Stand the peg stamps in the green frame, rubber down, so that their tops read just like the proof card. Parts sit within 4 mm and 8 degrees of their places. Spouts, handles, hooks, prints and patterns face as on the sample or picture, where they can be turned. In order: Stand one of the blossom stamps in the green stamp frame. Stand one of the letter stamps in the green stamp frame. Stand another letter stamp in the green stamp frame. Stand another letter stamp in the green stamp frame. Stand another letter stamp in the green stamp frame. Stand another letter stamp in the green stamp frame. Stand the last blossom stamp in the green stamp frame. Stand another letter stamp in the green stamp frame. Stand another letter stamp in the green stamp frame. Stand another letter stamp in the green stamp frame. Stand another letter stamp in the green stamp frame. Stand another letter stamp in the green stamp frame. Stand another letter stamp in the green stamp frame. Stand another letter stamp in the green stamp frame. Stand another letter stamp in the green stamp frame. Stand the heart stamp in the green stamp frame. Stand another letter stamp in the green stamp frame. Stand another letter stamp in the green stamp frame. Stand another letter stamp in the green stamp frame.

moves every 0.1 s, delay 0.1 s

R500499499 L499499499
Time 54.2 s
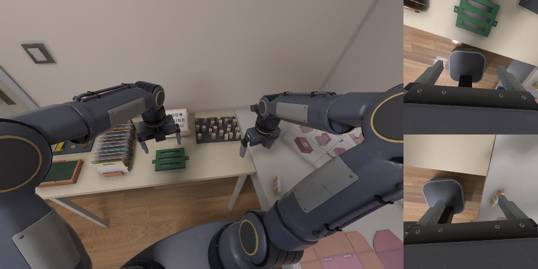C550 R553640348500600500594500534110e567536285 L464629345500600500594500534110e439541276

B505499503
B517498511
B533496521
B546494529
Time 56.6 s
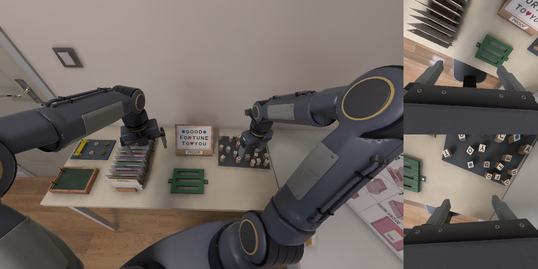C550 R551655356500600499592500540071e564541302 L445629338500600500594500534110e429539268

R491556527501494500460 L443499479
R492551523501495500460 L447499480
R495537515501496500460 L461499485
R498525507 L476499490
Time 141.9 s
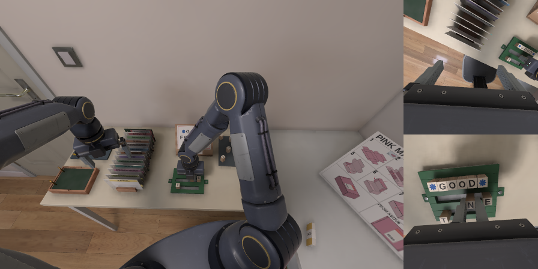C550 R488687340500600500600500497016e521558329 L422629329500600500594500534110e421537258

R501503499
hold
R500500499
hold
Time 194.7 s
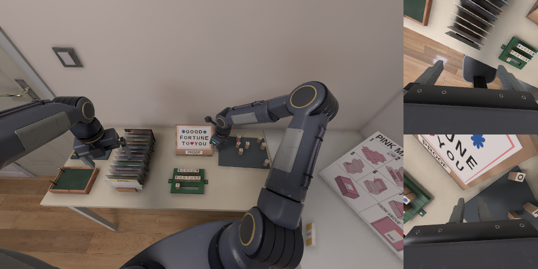C550 R522679385490599508565501576025e571573336 L421629329500600500594500534110e421537257

R518503548503514501500
R512502536502511501500
R505502520502506501500
R502501508501503500500
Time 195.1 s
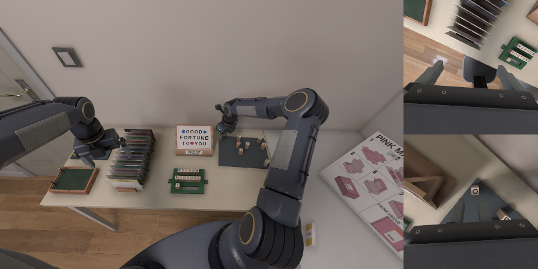C550 R529680403489599513578501563025e570580340 L421629329500600500594500534110e421537257

R500499502
hold
R499499499
hold
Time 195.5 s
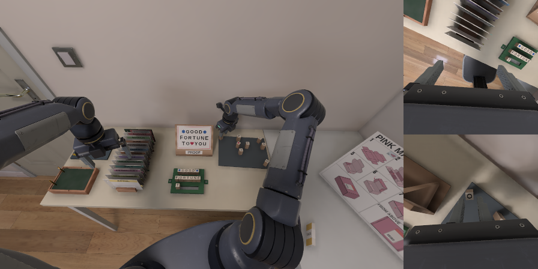C550 R529681404489599513579500562025e570580340 L421629329500600500594500534110e421537257

hold
hold
R499499499
hold
R499499499
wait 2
R500503498501501500500
R500507498
R500511499500501500500
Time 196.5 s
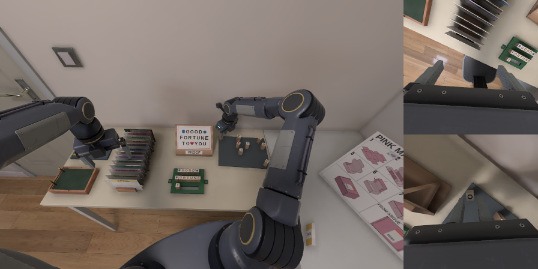C550 R529682404490598514579500561025e569580340 L421629329500600500594500534110e421537257

R500513500
R500511499
R500508499
hold
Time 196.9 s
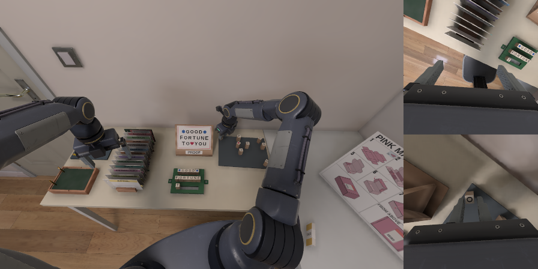C550 R529687404490598514580500561025e569583342 L421629329500600500594500534110e421537257

R500500499
hold
hold
R500499499500500500475
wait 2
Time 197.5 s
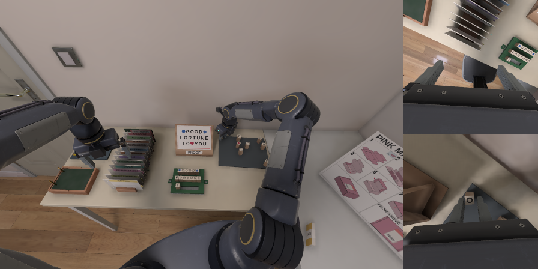C550 R529688404490599514580500561025e569583342 L421629329500600500594500534110e421537257

R499499499
hold
hold
R500498499
R500493499
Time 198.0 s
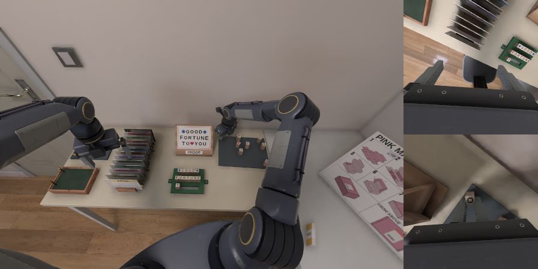C550 R529688404490599514580500561016e569583342 L421629329500600500594500534110e421537257

R500486499
R500477499
R500470497e505487491
R500469490500497500500
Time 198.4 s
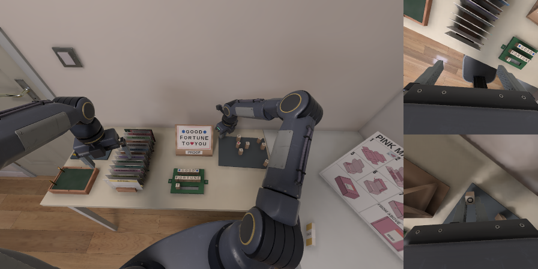C550 R529680404489598514580500561016e570578339 L421629329500600500594500534110e421537257

R499473481500494500500
R493482466500490500500
R487491453500487500500
R478497445500484500500
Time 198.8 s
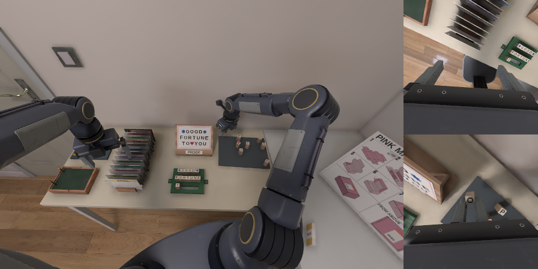C550 R527671393488598513572500569016e573568331 L421629329500600500594500534110e421537257

R472499445499483500500
R467499447499482500500
R464499448500482500500
R461499448500482500500e487493500
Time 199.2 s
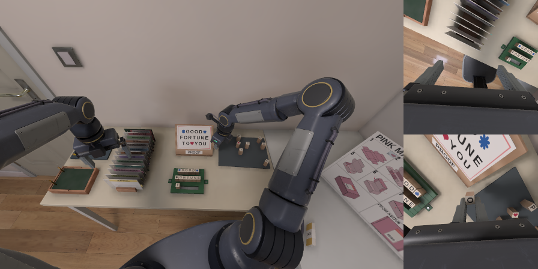C550 R515671371485598509552500585016e569561327 L421629329500600500594500534110e421537257

R461499451500482500500
R459500452499482501500
R458500453499482501500
R458502455500483500500
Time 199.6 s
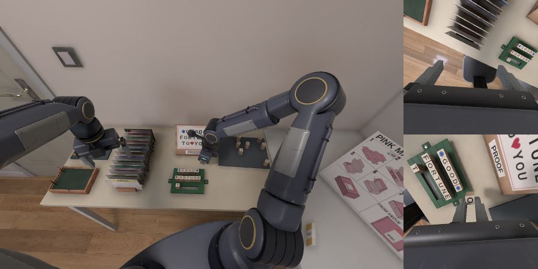C550 R498671350483598505528500596016e561560330 L421629329500600500594500534110e421537258

R459505457500483500500
R466512464500486500500
R476518474500490500500e471514516
R486522485500494500500e477516515
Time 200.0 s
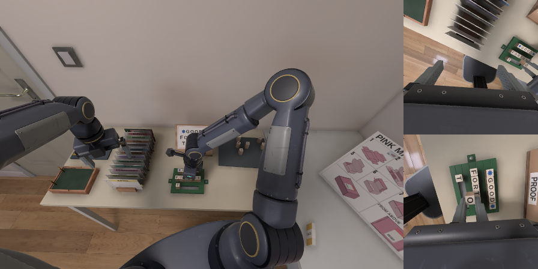C550 R482675334483599501506500600016e546562335 L422629329500600500594500534110e421537258

R494522494
R499518498
R500512499500500501500
hold
